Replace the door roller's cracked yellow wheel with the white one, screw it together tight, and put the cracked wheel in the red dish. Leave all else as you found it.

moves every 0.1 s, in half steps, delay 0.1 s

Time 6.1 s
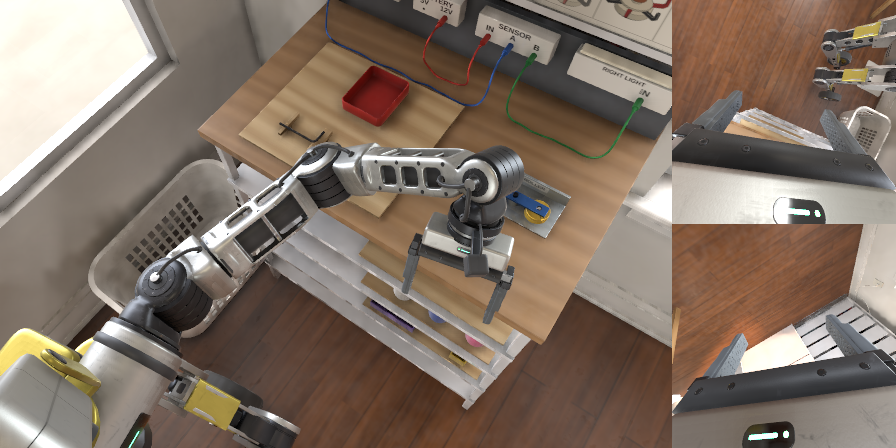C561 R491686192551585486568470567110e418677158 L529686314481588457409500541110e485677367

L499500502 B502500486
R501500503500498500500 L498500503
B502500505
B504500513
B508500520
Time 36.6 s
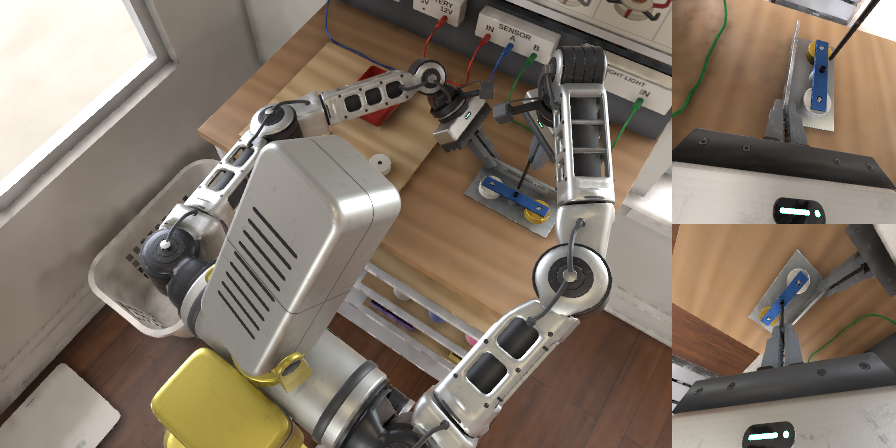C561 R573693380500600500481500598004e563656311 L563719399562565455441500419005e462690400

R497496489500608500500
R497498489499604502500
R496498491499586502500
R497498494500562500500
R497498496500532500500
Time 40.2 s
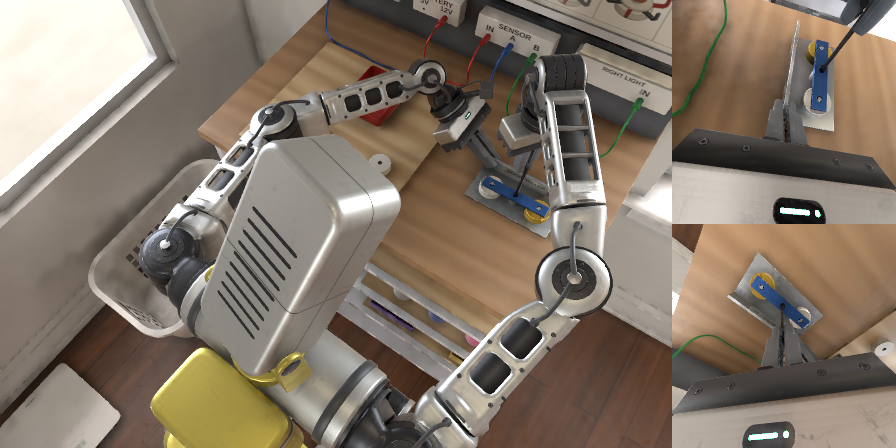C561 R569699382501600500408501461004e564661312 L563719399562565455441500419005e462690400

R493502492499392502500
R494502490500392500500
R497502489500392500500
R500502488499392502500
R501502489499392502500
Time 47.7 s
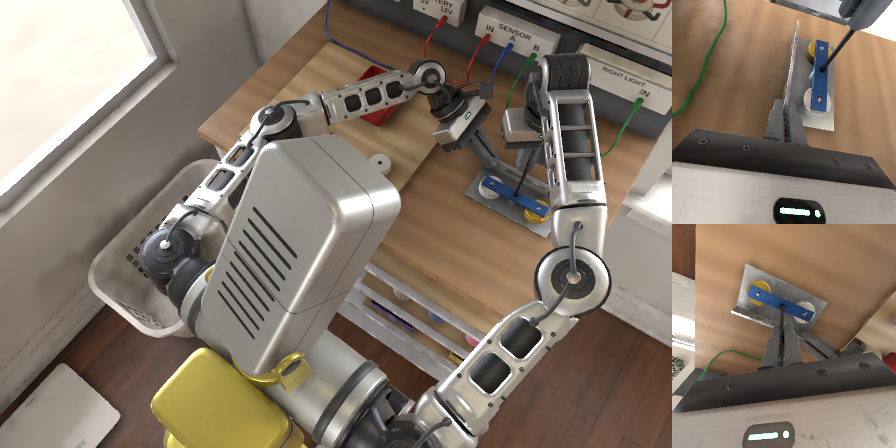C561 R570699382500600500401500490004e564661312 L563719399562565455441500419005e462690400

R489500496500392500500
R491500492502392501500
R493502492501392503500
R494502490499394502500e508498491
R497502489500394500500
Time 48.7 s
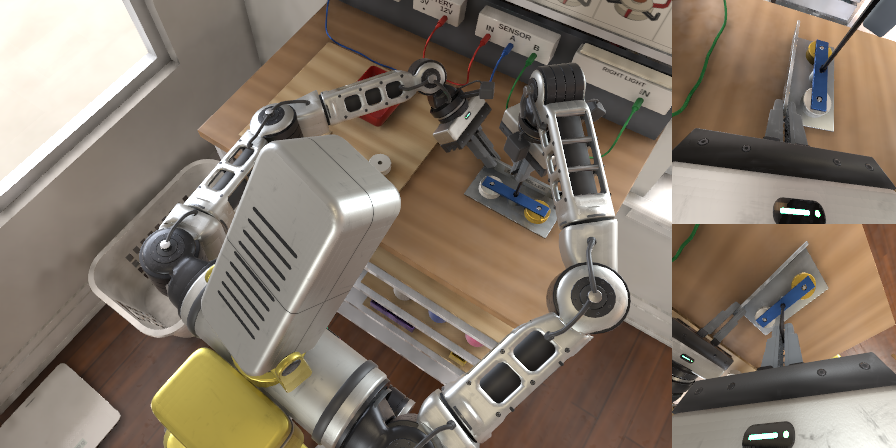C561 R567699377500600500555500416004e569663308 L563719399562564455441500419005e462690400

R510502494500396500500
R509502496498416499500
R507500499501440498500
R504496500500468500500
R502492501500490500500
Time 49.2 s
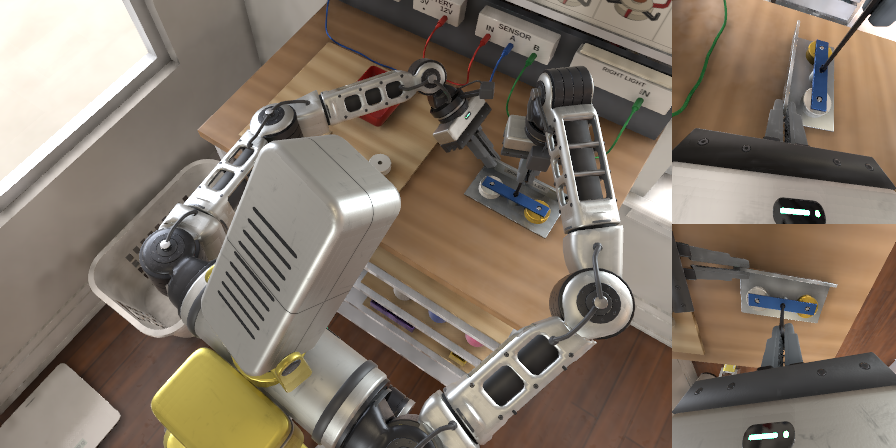C561 R569699376500600500598500478004e570665307 L563719399562564455441500419005e462690400

R500486500
R500484500501504498500
R497490501500522500500
R495496502500546500500
R491498504500574500500
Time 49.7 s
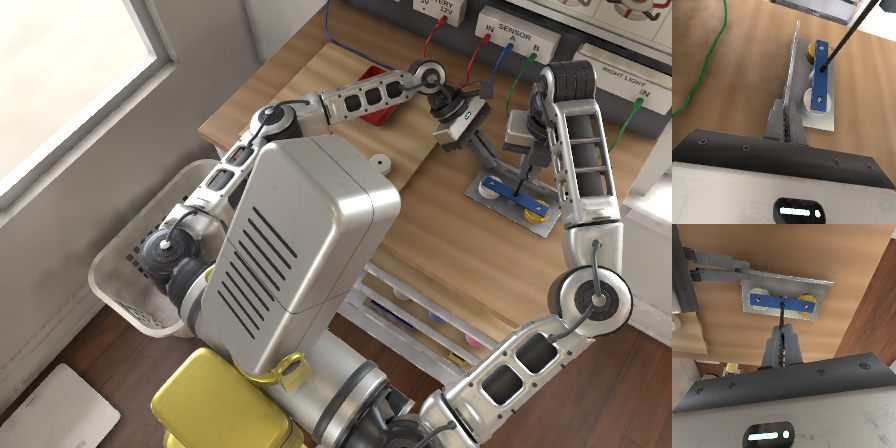C561 R569696376500600500595500468004e569663307 L563719399562564455441500419005e462690400

R490498506500596500500
R492498509500606500500
R494498510500608500500
R494496510500608500500e488486509
R498496512500606500500
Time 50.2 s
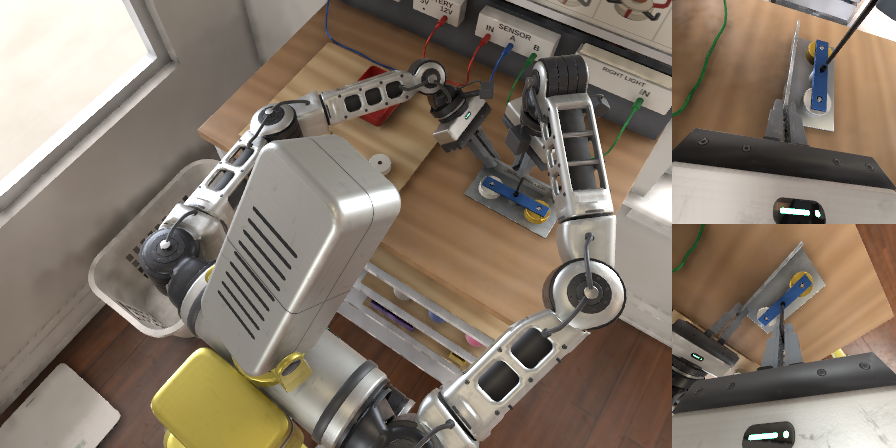C561 R567695378500600500531500405004e567662309 L563719399562564455441500419005e462690400

R500496512502606501500
R503498511502608501500
R506498510500608500500
R506498510498608499500
R509496509501608498500
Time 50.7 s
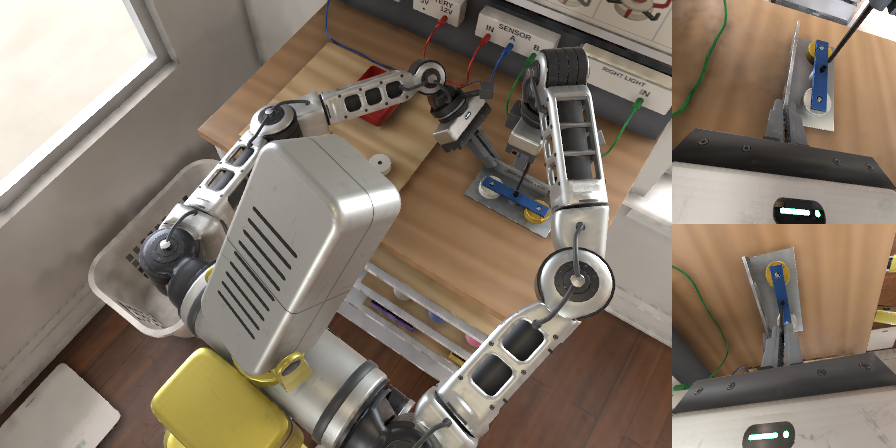C561 R568695381500600500436500424004e564660312 L563719399562565455441500419005e462690400

R510496506501606498500
R511498504500606500500
R511498501500608500500
R512498500500608500500
R511498497500608500500
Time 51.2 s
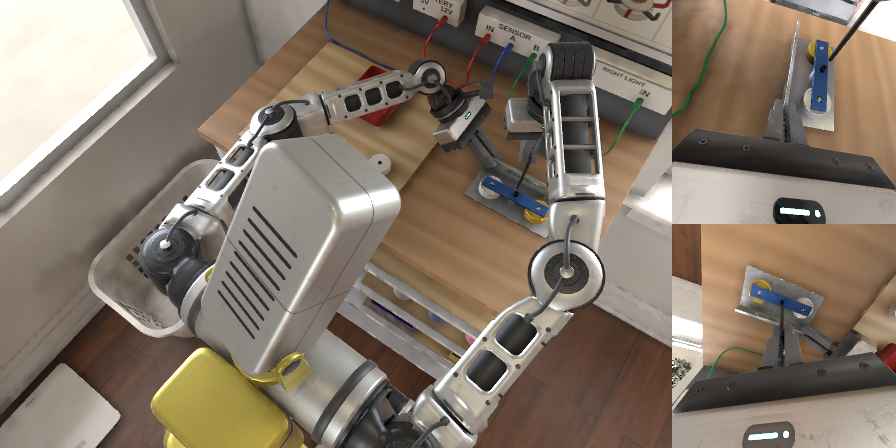C561 R570694382500600500401500515004e562659314 L563719399562565455441500419005e462690400

R510498494500608500500
R509496491500608500500
R508496491500606500500e503488490
R506496490500606500500e504486489
R502496488500608500500
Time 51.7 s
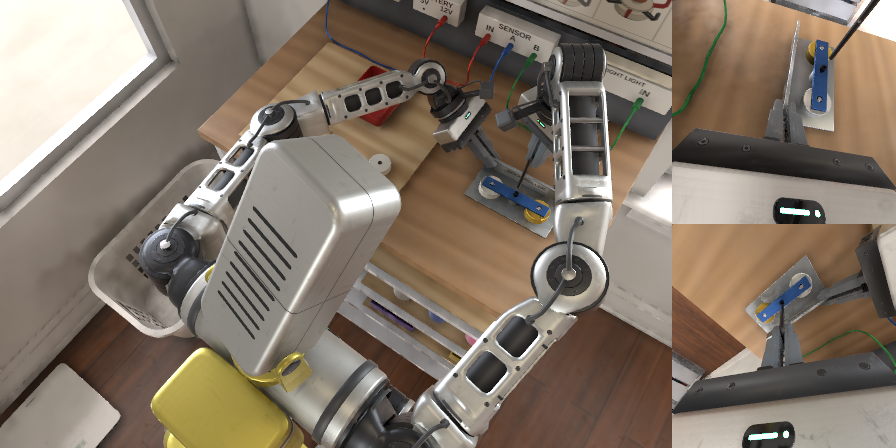C561 R573693380500600500461500592004e562657312 L563719399562564455441500419005e462690400

R500498488500608500500
R499498490500608500500
R497498489499604502500
R496498491499584502500
R496498495500562500500
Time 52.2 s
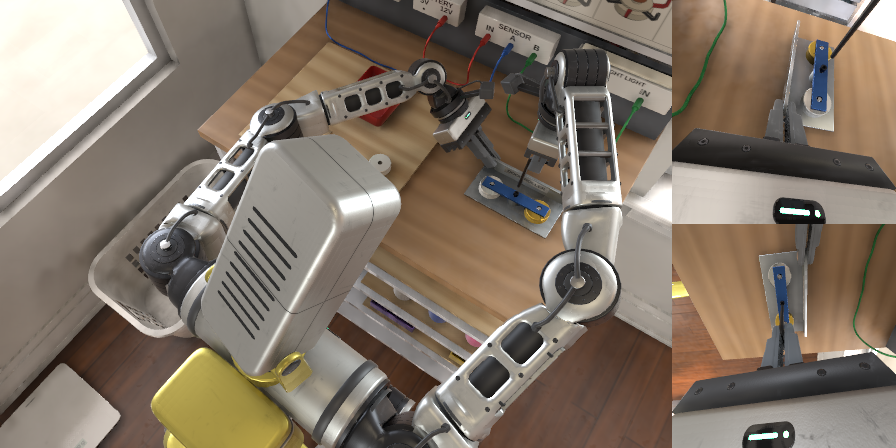C561 R573692377500600500555500583004e564655308 L563719399562564455441500419005e462690400

R497498498500534500500
hold
hold
hold
R501508498
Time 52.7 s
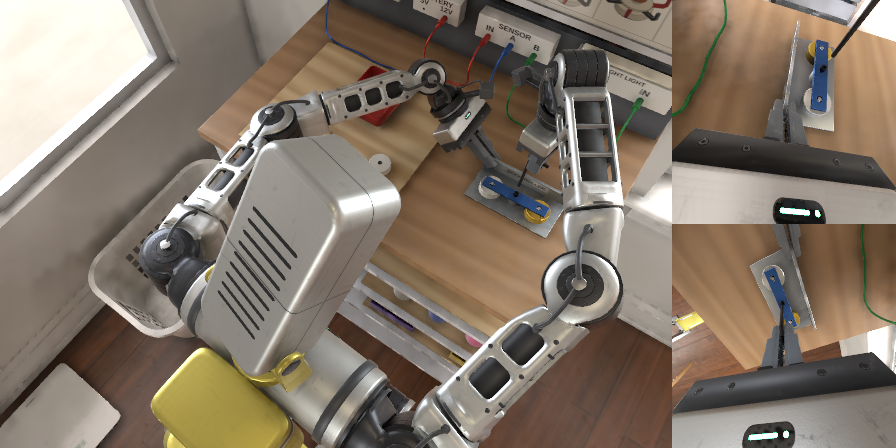C561 R572692377500600500572500570004e564654307 L563719399562564455441500419005e462690400

R501516498
R502520497
R501520498
R501518498
R500516500
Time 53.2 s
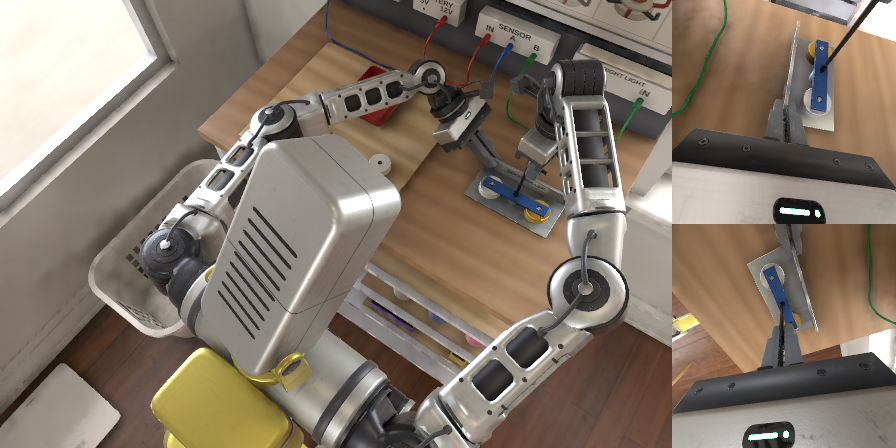C561 R572696376500600500571500570004e566655306 L563719399562564455441500419005e462690400

R500512500
R500508500
hold
R500502500
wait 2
R502502501500478500500
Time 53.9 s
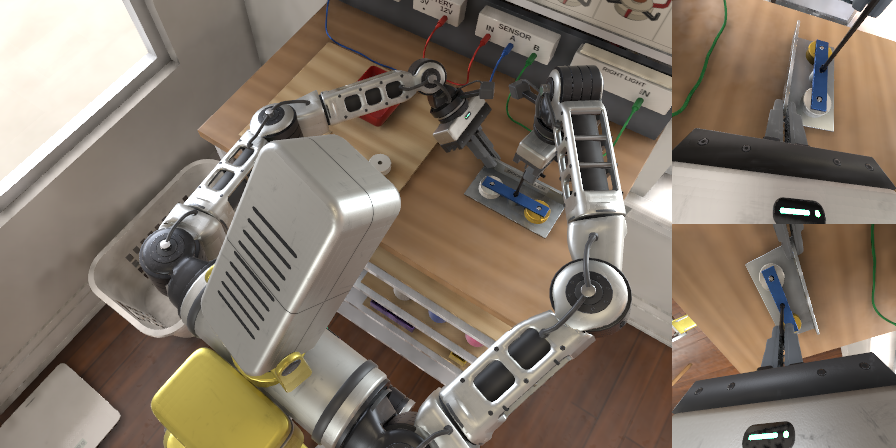C561 R572699377500600500571500570004e567656306 L563719399562564455441500419005e462690400

R504502505500452500500
R505502507498428499500
R504502509499408497500
R503502511501398498500
R501502510500398500500
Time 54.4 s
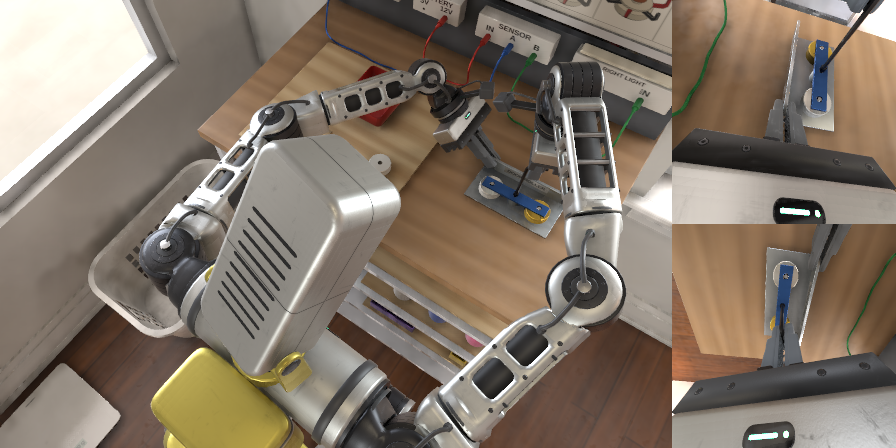C561 R573698378500600500519500598004e566658308 L563719399562564455441500419005e462690400

R499502511500398500500
R496502511500396500500
R494502510500396500500
R492502509500396500500
R492502507500396500500
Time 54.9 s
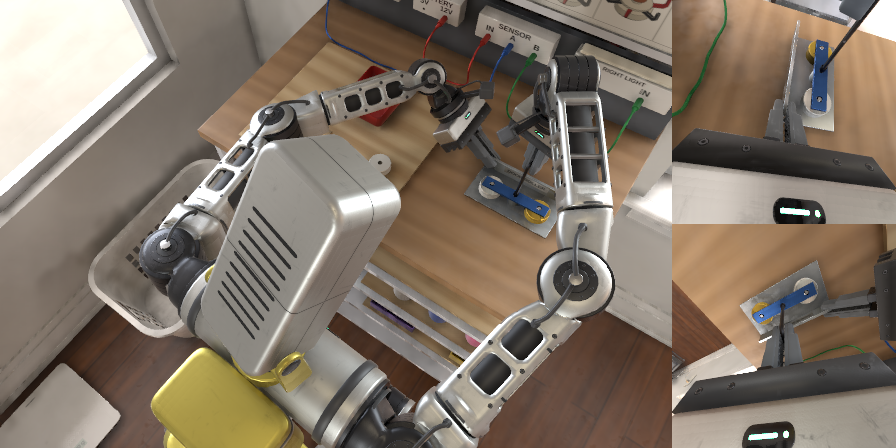C561 R572698381500600500430500571004e565660311 L563719399562564455441500419005e462690400

R490502506500396500500
R489502503500396500500
R488502500500398500500
R488502498500398500500e504498497
R489502496499398502500e503498495
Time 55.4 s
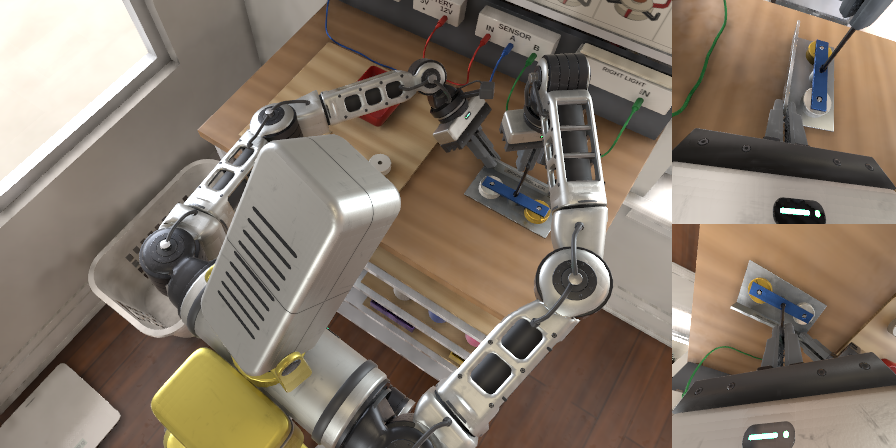C561 R570698382501600500402501482004e564661312 L563719399562564455441500419005e462690400

R490502494499398502500
R492502493500398500500
R493502492500398500500
R494502490500398500500
R497502489500398500500
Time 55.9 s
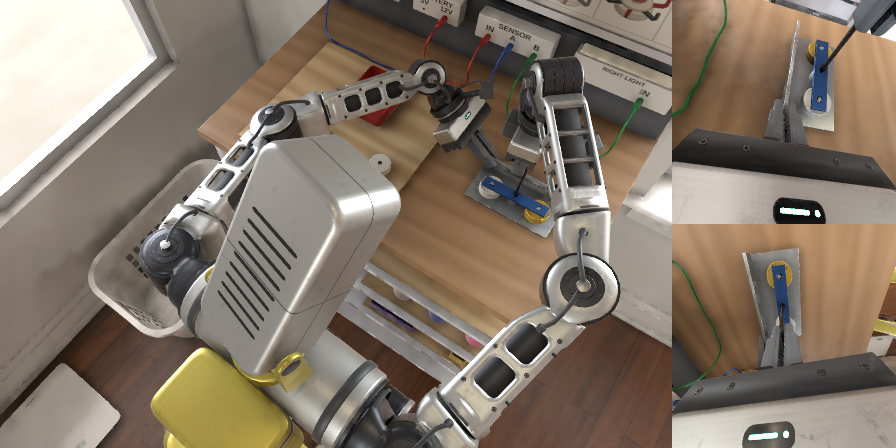C561 R567698380500600501459501409004e566662310 L563719399562564455441500419005e462690400

R500502488497398501500
R502502488497398501500
R504502489500400500500
R505502491500418500500
R503502495500442500500
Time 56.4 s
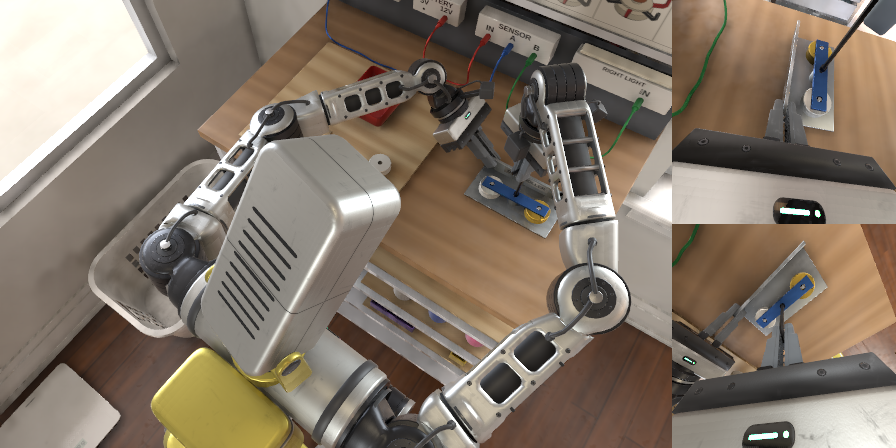C561 R567698377500600501550501413004e569663308 L563719399562564455441500419005e462690400

R501502498500470500500
hold
hold
L500500500500500500513
hold
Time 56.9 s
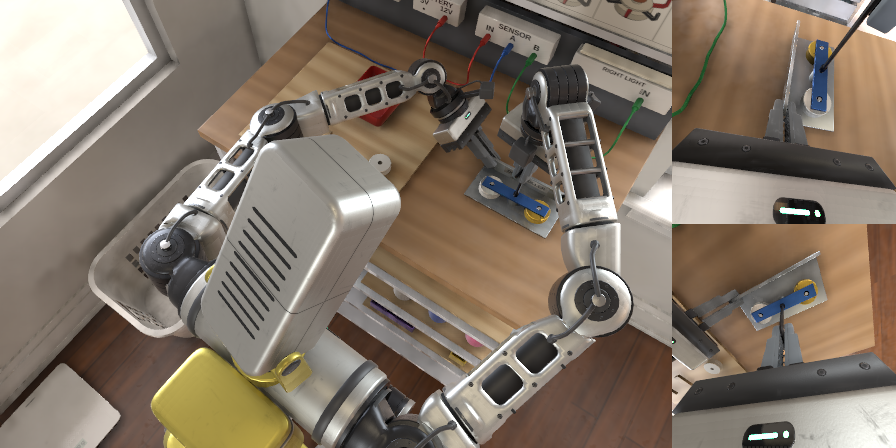C561 R568698377500600501566500425004e569664307 L563719399562564455441500419006e462690400

hold
hold
R500500500 L498498503
R500484500 L487486511
R502466497500500500500e489472499 L476472514502500501506
R507450483507494492500 L474458501507500508500
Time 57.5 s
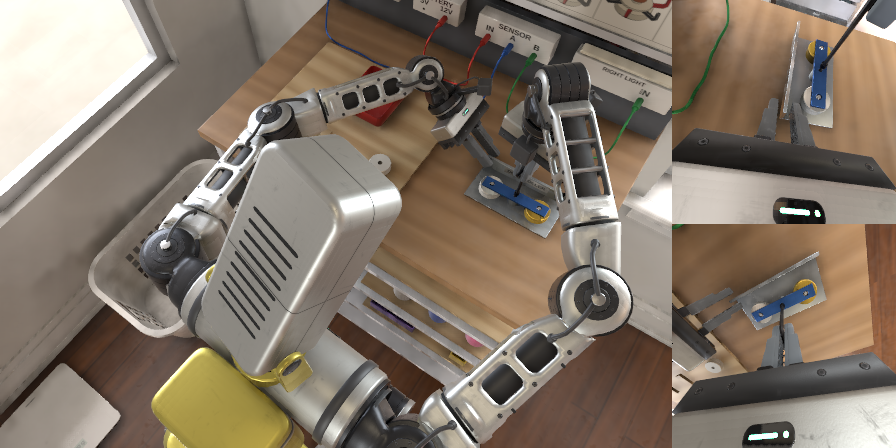C561 R568696377500600500566501425004e569663307 L562717400562565455441500419018e461690401

R517444466514490487500 L480454482512500516514
R526446453519486483500 L497460452517500523500
R528452449520484481500 L511476435519500527504
R528456447521484479500 L515488440517500523500
R529456445521486479500 L510496457511500518500
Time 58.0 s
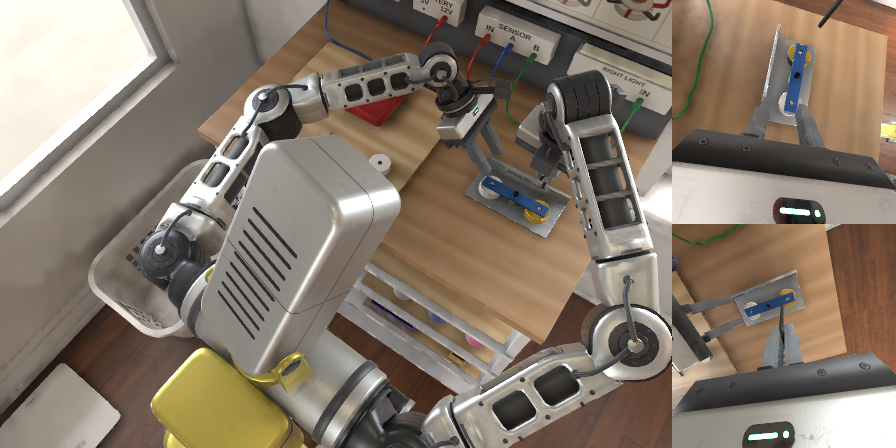C561 R573682366513598516574501433004e574656293 L560708390549580465441501419036e462678400

R528454447521484479500 L506498478506500510500
R527456448518484480500
R521464459514488483500 L500500500
R514474471510492487500
R506488485504496493500
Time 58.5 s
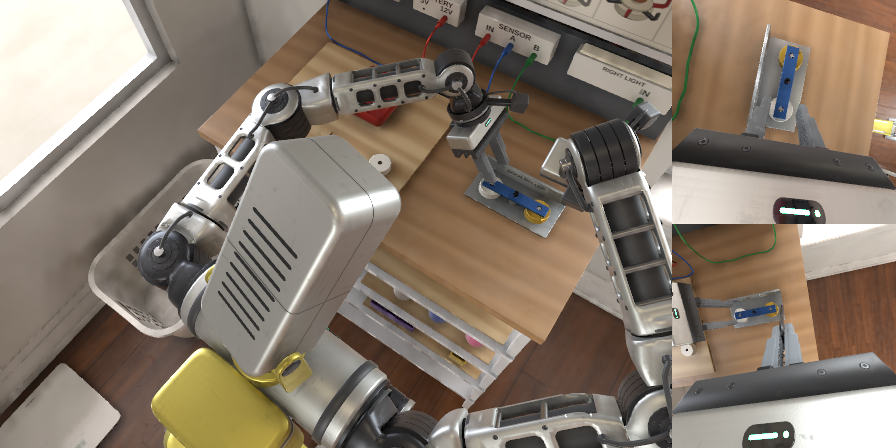C561 R580671353527590535582497444004e580656273 L561707386543584468441500419036e466674396

hold
hold
L507514495
L514528487
L520538484
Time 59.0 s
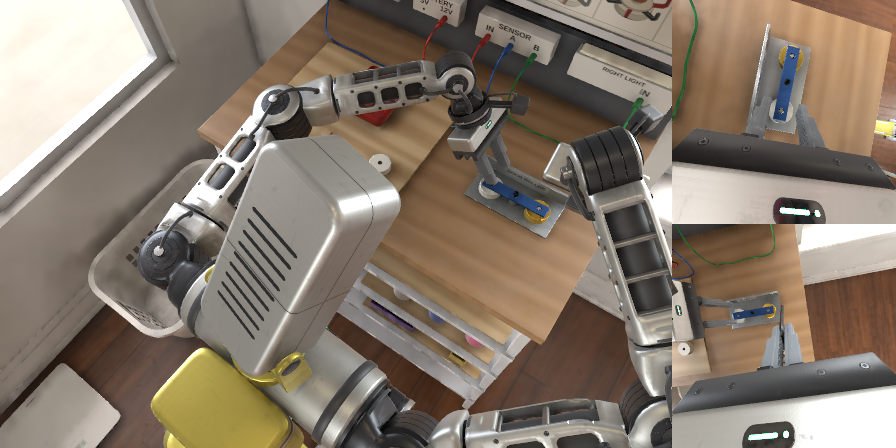C561 R580670351529589536583496444004e580656270 L562710385543584468441500419036e467674396

L520540484
L519538486500502500500
L516530488
L509518491
hold
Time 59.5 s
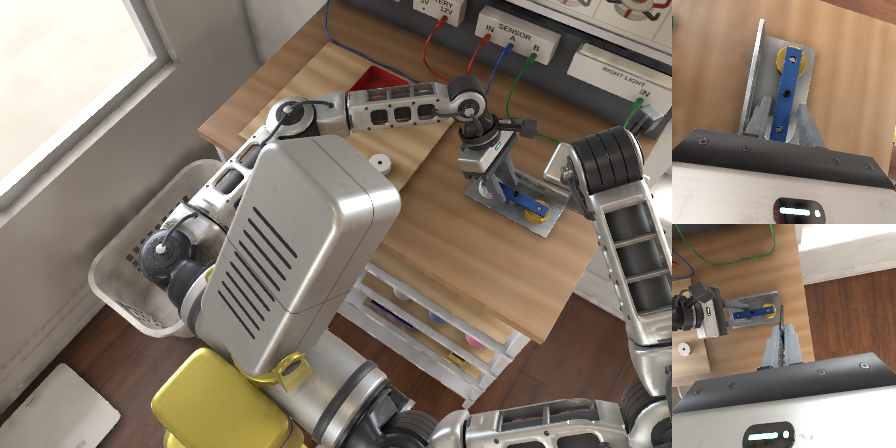C561 R580670351529589536583496444004e580656270 L567719381543584468440500420036e471679393

hold
L500500500500500500464
hold
hold
hold
